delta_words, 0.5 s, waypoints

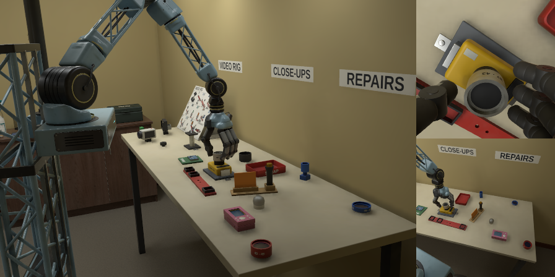R 19 472 1698, -1 100 0, 78 0 -63, 66, tips 0 -46 176, 30 40 177, 0 43 178, -30 40 178. Base. Camera 564, -1 23 97, 100 6 0

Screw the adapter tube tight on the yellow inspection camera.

R left 1 away 1 tipaway 1 ccw 58 close 8t500504500i500500501m500496500r500500500 B500500500
